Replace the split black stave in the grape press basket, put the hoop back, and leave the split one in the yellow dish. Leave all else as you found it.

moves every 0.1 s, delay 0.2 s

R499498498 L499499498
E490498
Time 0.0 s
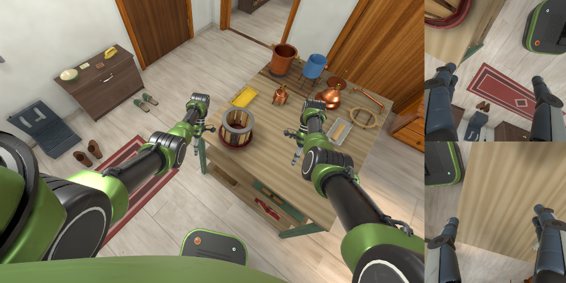C560 R600708358500600500520500598126t500425646i512574647m488574647e578623297 L483717374500600500481500402126t500575645i512426647m488426647e465629313 E512560

E466495
E432490
E399485
E378481
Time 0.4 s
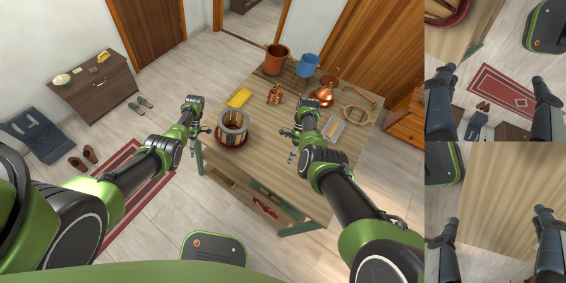C560 R591708364500600500513500599126t500425646i512574647m488574647e574623302 L473717373500600500487500401126t500575645i512426647m488426647e460629311 E508559

E374480
E389482
E420487
hold
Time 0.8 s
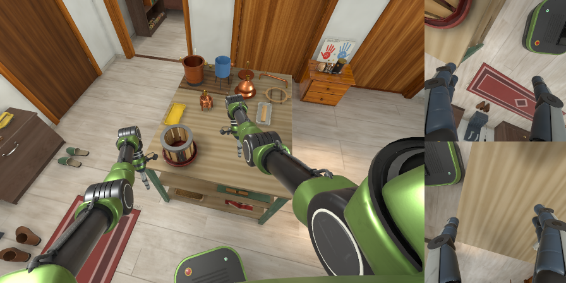C555 R520710389500600500466500594126t500425646i512574647m488574647e532624326 L410719343500600500534500406126t500575645i512426647m488426647e427631282 E480555

hold
hold
hold
hold
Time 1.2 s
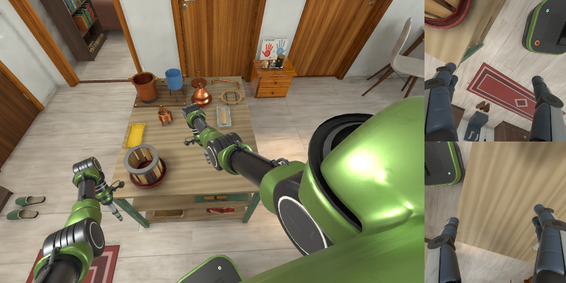C553 R485711389500600500447500585126t500425646i512574647m488574647e511625330 L388720321500600500553500415126t500575645i512426647m488426647e417631265 E468553

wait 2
R497500499502504501500t500508500i500492500m500492500 L503498503502496501500t500491500i500509500m500509500
R491501500504510503500t500512500i500488500m500488500 L505497509504491501500t500488500i500512500m500512500
R480502502507520507500t500511500i500489500m500489500 L511494520508481502500t500489500i500511500m500511500
R469501502510531510500t500510499i500490499m500490499 L517488530511471503500t500489500i500511500m500511500
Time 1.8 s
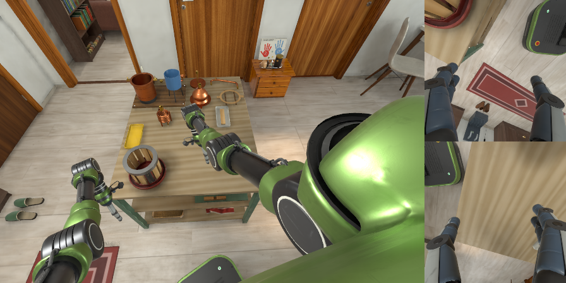C553 R484711389500600500448499586122t500430646i512569647m488569647e511625330 L388720321500600501555501416121t500570646i512432647m488432647e417632264 E468553

R462492498512541513500t500511500i500489500m500489500 L526475535514461504500t500489500i500511500m500511500
R459480491512548516500t500511500i500489500m500489500 L533459533515455502500t500489500i500511500m500511500
R463462479510551517500t500512500i500488500m500488500 L538444525515454500500t500489500i500511500m500511500
R469447469507550517500t500511500i500489500m500489500 L540434516513456498500t500489500i500511500m500511500
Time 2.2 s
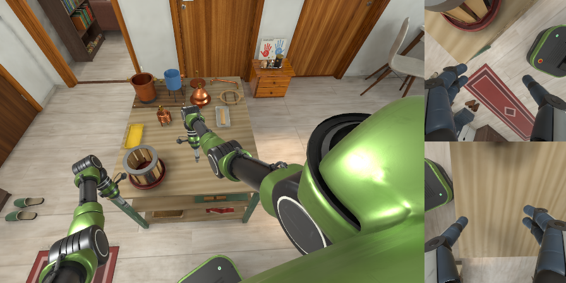C553 R475711390492599513479486597093t500444646i512554647m488554647e512629326 L393716330494599511577511438093t500556646i512446647m488446647e420635261 E468553

R477436460504546515500t500511500i500489500m500489500 L540428508511460496500t500489500i500511500m500511500
R483430457501541514500t500511500i500488500m500488500 L538426504510463495500t500489500i500511500m500511500
R487427456498538513500t500512500i500488500m500488500 L536426502510464494500t500489500i500512500m500512500
R490426457497535513500t500503500i500498500m500498500 L536426501510465494500t500498499i500502499m500502499
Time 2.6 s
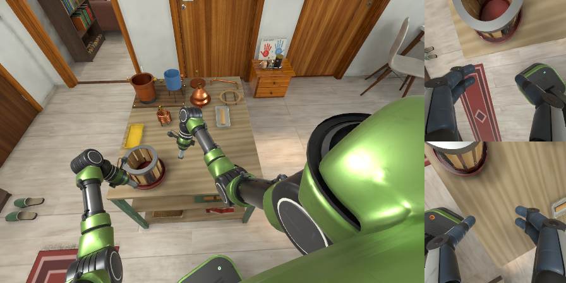C553 R465695383487595527534479592066t500458646i512541647m488541647e518644309 L405696337487597520597516482066t500542646i512459647m488459647e428644251 E468553

R493426457496533512500t500511498i500492499m500492499 L536427499510466493500t500489498i500508499m500508499
R495428457495530512500t500502499i500498499m500498499 L536428498510467493500t500497500i500501500m500501500
R496434460495527511500t500511497i500491498m500491498 L532434498510470494500t500490498i500508499m500508499
R497443465496523509500t500500501i500499500m500499500 L528444497509474494500t500500501i500502500m500502500
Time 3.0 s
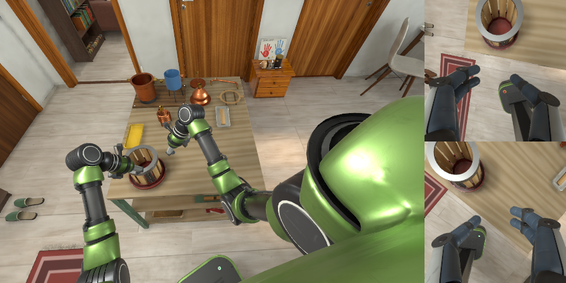C553 R462673370485594530568488572046t500469645i512532646m488532646e523650298 L416673338485596525597510520048t500532645i512467646m488467646e434648245 E468553

R498457474497517507500t500506500i500495500m500495500 L521458498507481496500t500493499i500505499m500505499
R499471482498512505500t500497501i500502501m500502501 L514471498505487497500t500502501i500500501m500500501
R500484490t500497501 L507484499502493498500
R500492495 L503492499
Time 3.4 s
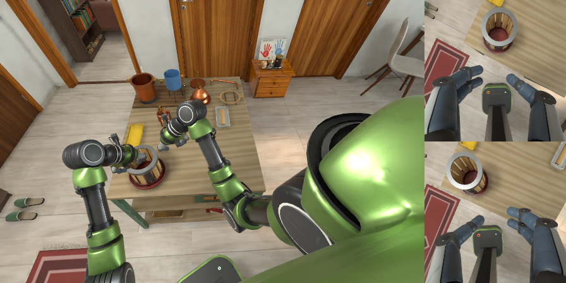C553 R460656360483594530584498554037t500473645i512527646m488527646e524652293 L424656338483594529589502546038t500527645i512472646m488472646e437650244 E468553

Ri500501500m500501500
Lt500501500
hold
hold
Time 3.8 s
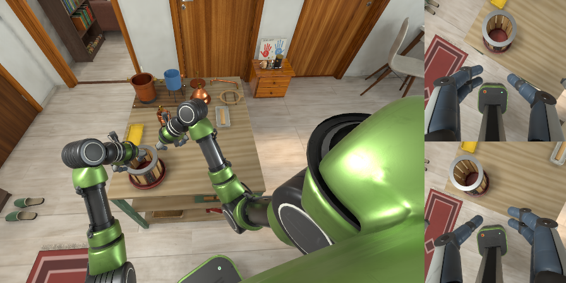C553 R461653358483594530586500551043t500470646i512530646m488530646e524652292 L425653338483594529586500550042t500530645i512471647m488471647e438649244 E468553

hold
hold
R500499498 L500499498
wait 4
B505499502
B514499505
B525498508
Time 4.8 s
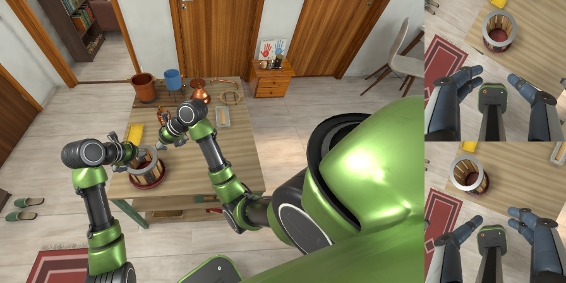C553 R460653358483594530586500551043t500469646i512530646m488530646e524652292 L425653337483594529587500550043t500530645i512471647m488471647e438650244 E468553

R498501503 B535497511
B543496514
B549495516
B553495517
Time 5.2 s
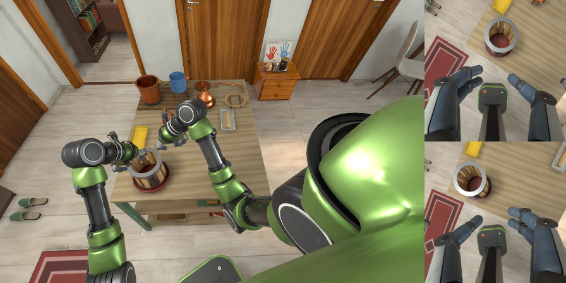C553 R460652359482594530586500551043t500469646i512530646m488530646e524652292 L425653338483594530587500550043t500530645i512471647m488471647e438650244 E468553

B554495518
B553496518
B549496517
B544496515
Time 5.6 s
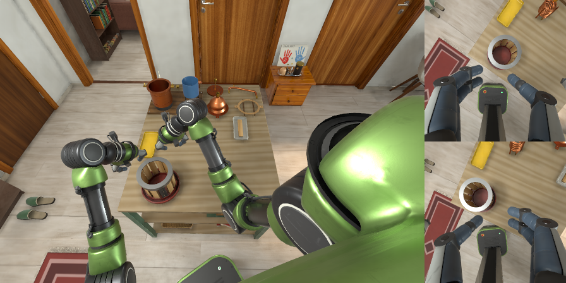C553 R460653358483594530586500551043t500469646i512530646m488530646e525652289 L425653337483594529587500550043t500530645i512471647m488471647e439649241 E468553

B537496512
B528497509
R502498497500501500500 B517499506
B507500503
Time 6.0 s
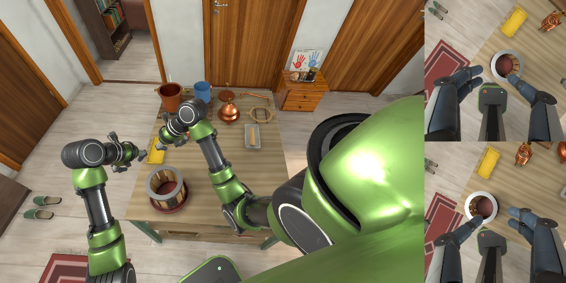C553 R461653357483594530586500551043t500469646i512530646m488530646e526652290 L426653337483594529587500550043t500530645i512471647m488471647e440650241 E468553

hold
hold
hold
R499501502
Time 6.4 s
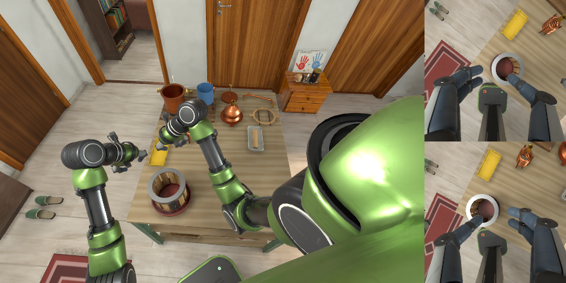C553 R461652357483594530587500550043t500469646i512530646m488530646e524652292 L426653337483594529587500550043t500530645i512471647m488471647e438650243 E468553

hold
hold
hold
hold
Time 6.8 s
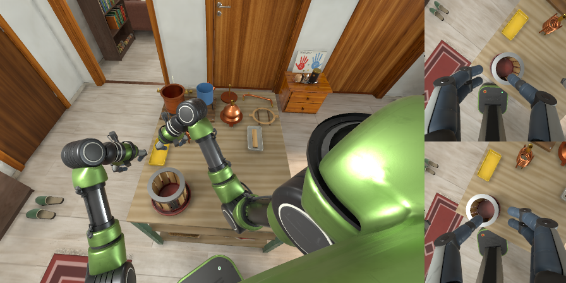C553 R460653358483594530587500550043t500469646i512530646m488530646e524652292 L425653338483594529587500550043t500530645i512471647m488471647e438649244 E468553

hold
R501500498 L501500498
R500504500e499504502 L500505499e499504502
R500510500e499510502 L499510500e499510502
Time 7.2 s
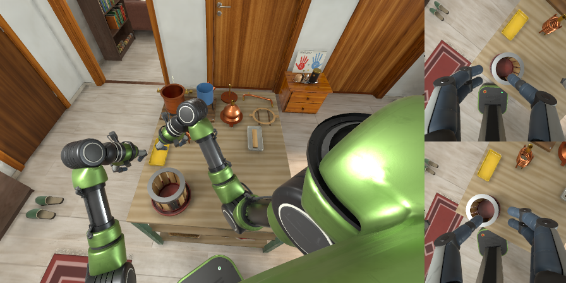C553 R461653358483594530587500550043t500469646i512530646m488530646e524652293 L425653337483594529587500550043t500530645i512471647m488471647e438650244 E468553

R500517500e499517502 L499517500e499517502
R500523499e499523501 L500522499e499523501
R500528498e500527500 L501528499e500527500
R500533498e501530498 L501533498e500530498
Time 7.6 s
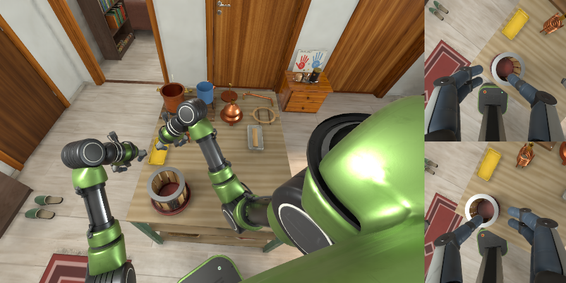C553 R461653358483594530587500550043t500469646i512530646m488530646e524651292 L425653338483594529587500550043t500530645i512471647m488471647e438649243 E468553

R500534498e501530498 L501534498e500530498
R500532499e501529499 L500532499e500529499
R500530499e500528500 L500530499e500528500
R501527499e499528501 L500527499e499528501
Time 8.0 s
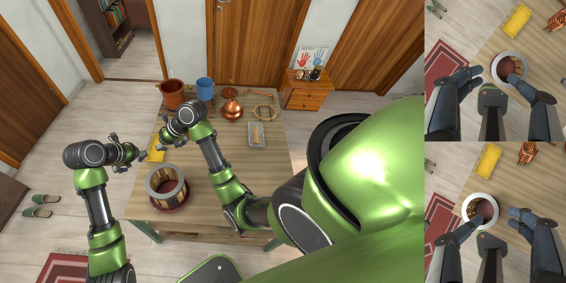C553 R460654358483594530587500550043t500469646i512530646m488530646e524651292 L425654338483594529587500550043t500530645i512471647m488471647e438649243 E468553

R501527499e499528501 L500528499e499528501
R501526499e499528502 L500526498e499528502
R500527499e499528501 L501528499e500528501
R500527499e499528501 L501527499e500528501
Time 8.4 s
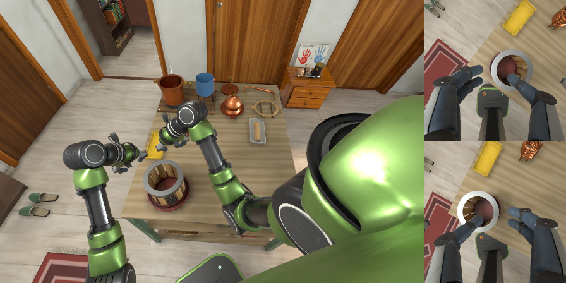C553 R461654358483594530587500550043t500469646i512530646m488530646e524651292 L425655338483594529587500550043t500530645i512471647m488471647e438649243 E468553

R500528499e500528500 L501528499e500528501
R500528499e499528501 L500527499e499528501
R500528499e500528501 L500528498e499528501
R500527498e499528501 L500527499e499528501
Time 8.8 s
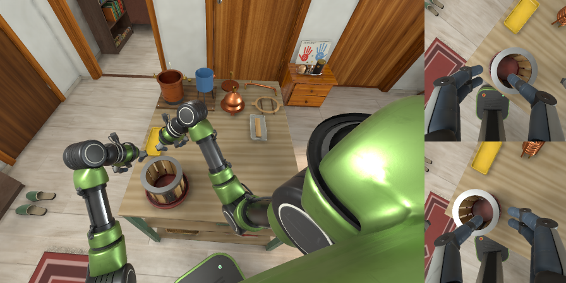C553 R460654358483594530587500550043t500469646i512530646m488530646e524651292 L425655338483594529587500550043t500530645i512471647m488471647e438649243 E468553

R500527498e499528501 L500527499e499528501
R501527498e499528501 L500527499e499528501
R501528499e500529501 L500529499e500528501
R501528499e499528501 L500528499e500528501
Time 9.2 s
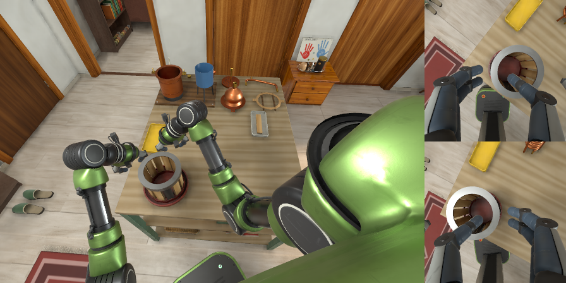C553 R460654358483594530587500550043t500469646i512530646m488530646e524651292 L425655338483594529587500550043t500530645i512471647m488471647e438649243 E468553

R500527499e499528501 L501527499e500528501
R500527499e499528501 L501527499e500528501
R500528499e499528501 L501528499e500528501
R500527499e499528501 L500527499e499528501
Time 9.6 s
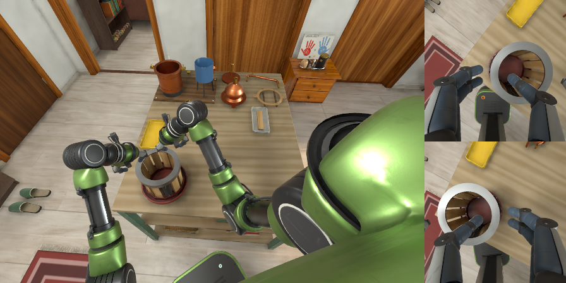C553 R460654358483594530587500550043t500469646i512530646m488530646e524651292 L425655338483594529587500550043t500530645i512471647m488471647e438649243 E468553

R500524499e498527503 L500524498e499527503
R500518499e497524504 L500518498e499524504
R500512499e498517504 L500512499e499517504
hold
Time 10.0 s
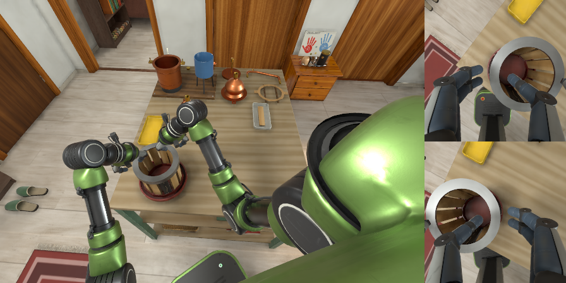C553 R460654358483594530587500550043t500469646i512530646m488530646e524651292 L425654338483594529587500550043t500530645i512471647m488471647e438649243 E468553

R501502499
hold
hold
R500503499 L500503499
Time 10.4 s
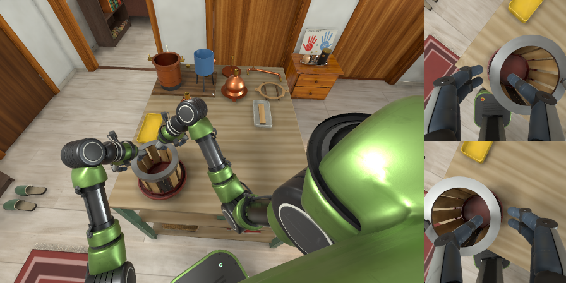C553 R460652358483594530587500550043t500469646i512530646m488530646e523652293 L425653338483594529587500550043t500530645i512471647m488471647e438649244 E468553

R500507499 L500506499
R500514499 L500513498
R500520499 L500519498
R500524499 L501524498
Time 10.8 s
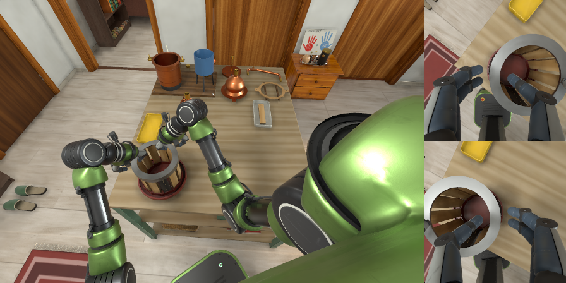C553 R460654358483594530587500550043t500469646i512530646m488530646e524652292 L425654338483594529587500550043t500530645i512471647m488471647e438650244 E468553

R500525498t500505500i500496500m500496500 L501525498t500496500i500505500m500505500
R500521498t500513500i500488500m500488500 L500521499t500488500i500513500m500513500
R500515499t500513500 L500515499t500488500i500513500m500513500
R500508499t500506499i500489500m500489500 Lt500494500i500504500m500504500
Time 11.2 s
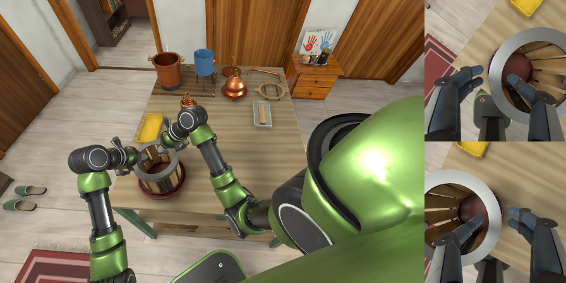C553 R460661358483594530587500550038t500472646i512528646m488528646e526653289 L425661337483594529587500550038t500528645i512473647m488473647e439651240 E468553

Rt500505500i500495500m500495500 L500504499t500493498i500506498m500506498
Rt500502500i500500499m500500499 Lt500486495i500512496m500511496
Rt500510497i500495498m500495498 Lt500480490i500518493m500518493
Rt500516492i500488495m500488495 Lt500480490i500518493m500518493
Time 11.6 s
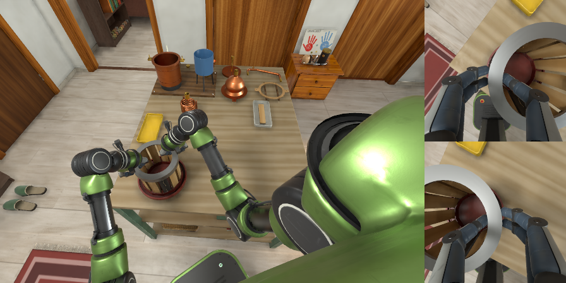C553 R460664358483594530587500550018t500482646i512517647m488518647e527654288 L425664337483594529587500550018t500517645i512482646m488483646e439652239 E468553

Rt500517492i500486495m500486495 Lt500481491
Rm500486495 Lt500482492m500516494
Li500516494m500515494
Lt500483492i500515494
hold
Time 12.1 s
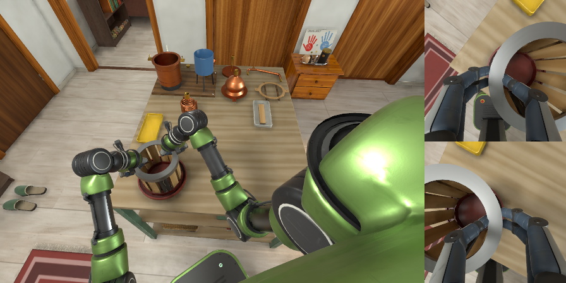C553 R460664358484594530587499550013t500486644i512516645m488516645e527654287 L425664337482594529586501550013t500515644i512485646m488485646e439652238 E468553

R500496499 L501496499m500514495
R500493499 L501493499t500483493
R500486499 L501485499
R500477498 L501477499
R501472498 L501472499
R501470498 L502471499
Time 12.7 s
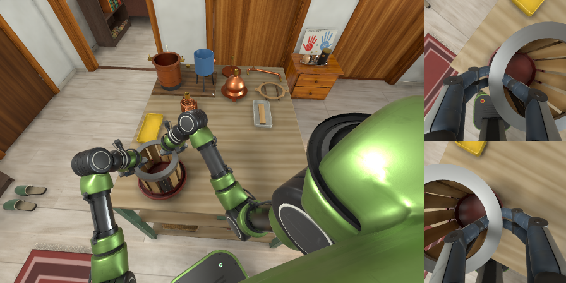C553 R460663358484594530587499550013t500486644i512516645m488516645e527653288 L425663337482594529586501550014t500515644i512485646m488485646e439651239 E468553

R507475499499501501500 L507476501501501499500t500484493i500514495
R516482500499504501500 L515484505501504500500
R531490500500507501500 L527491510501508500500t500485493m500513495
R547495501500512501500 L540495517500512500500
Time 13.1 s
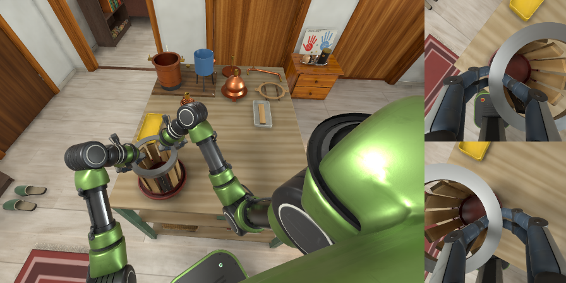C553 R461655358484594530587499550013t500486644i512516645m488516645e525652291 L425655338482594529586501550014t500515644i512485646m488485646e438650243 E468553

R559497502500515501500 L551497522500515499500
R566498503500517501500 L558498525500517499500
R569499503500518500500 L561498526501518499500
R569499502500518500500 L562498527501518499500
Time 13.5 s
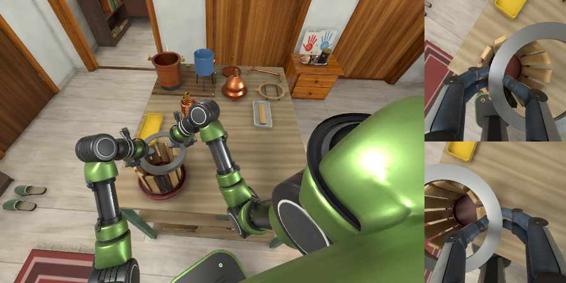C553 R473653359486594531591500541013t500486644i512516645m488516645e529654289 L435653342485594531591501541014t500515644i512484646m488485646e441648247 E468553

R569498502500518500500 L563498527501518499500
R568498502500518500500 L564498527500518499500
R567498502500518500500 L564498527500518499500
R566498501500519500500 L565497527501518499500
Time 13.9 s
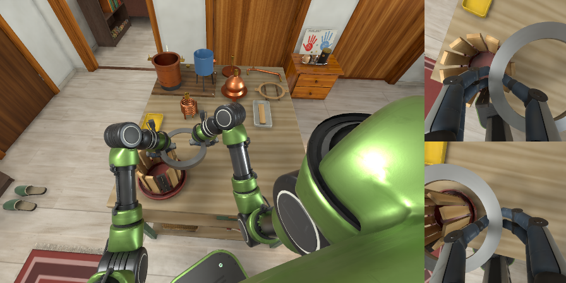C553 R494653360492594533597500523013t500486644i512516645m488516645e536656282 L454653351491594533597501523014t500515644i512484646m488485646e445645254 E468553

R566498502500519500500 L565497527501518499500
R565498501500519500500 L566497527501518499500
R562500501500518500500 L564499526500518499500
R558504501500517500500 L561503524500517499500
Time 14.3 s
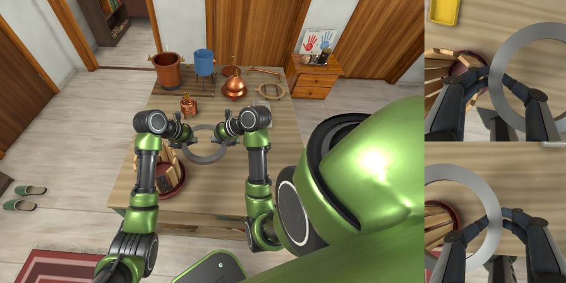C553 R515653362499594534600500504013t500486644i512516646m488517646e539656278 L474654360498594534600501504014t500515644i512484646m488485646e452639263 E468553

R549514501500514500500 L552513520501514498500
R537527500500511500500 L539526514501511498500
R523541499 L525541508
R511553498 L512553503500504499500
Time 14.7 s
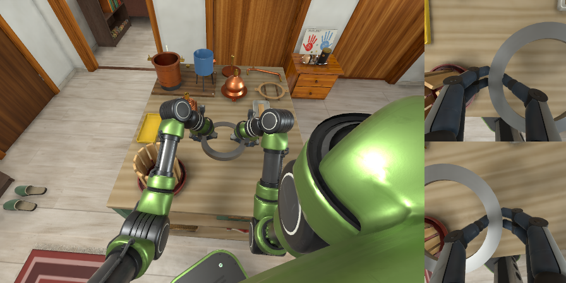C553 R534655363505594533599500486013t500486644i512516646m488517646e541657275 L493655369504594533599501486014t500515644i512484646m488485646e459630272 E468553

R504561498 L504561500
R500565498 L501565498
R499566498 L500565498
R499564498 L499564497501500499500
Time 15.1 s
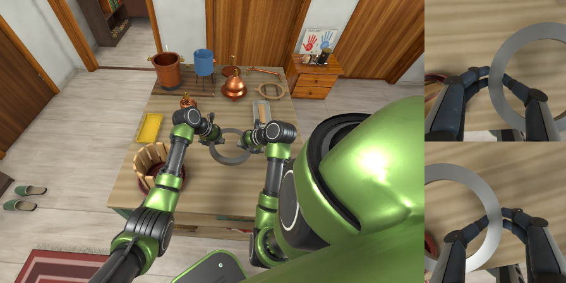C553 R540669363507594533598499480013t500486644i512516646m488516646e540657266 L500670372506594533598501480014t500515644i512484646m488485646e461629273 E468553

R499558497 L499557497
R499548497 L499548497
R499536497 L499536497
R499525498 L499525497
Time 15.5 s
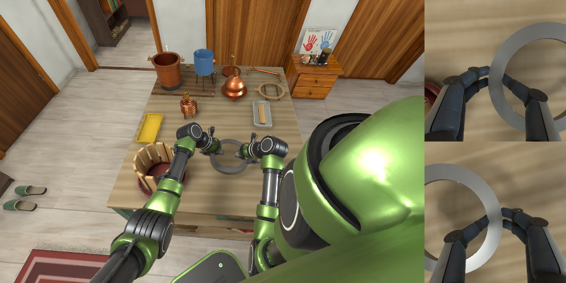C553 R540690363507594533598499480013t500486644i512516646m488517646e539657258 L500690372506594533598501480014t500515644i512484646m488485646e461630272 E468553

R499517499t500507497i500493498m500493498 L499516498t500492497i500508498m500507498
R499511498t500499500i500499500m500499500 L499509498t500501500i500501500m500501500
R499506498t500499500i500501500m500501500 L499505498t500501500i500499500m500499500
Rt500498500i500502500m500502500 Lt500502500i500498500m500498500
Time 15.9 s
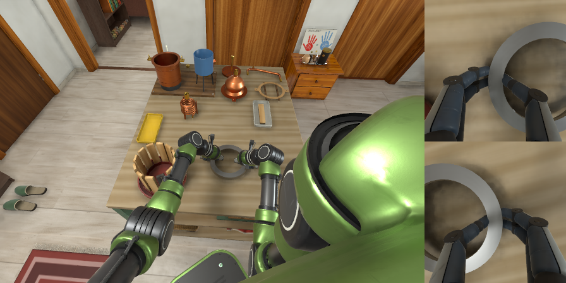C553 R540700363508594533598499480014t500486644i512516646m488517646e539656256 L500700371506594533598501480014t500515644i512484646m488484646e461629274 E468553

R499500498t500497500i500503500m500503500 Lt500503499i500497499m500497499
Rt500491500i500508500m500508500 Lt500508500i500492500m500492500
Rt500487500i500511500m500511500 Lt500513501i500490500m500489500
Ri500508500m500508500 Lt500510501
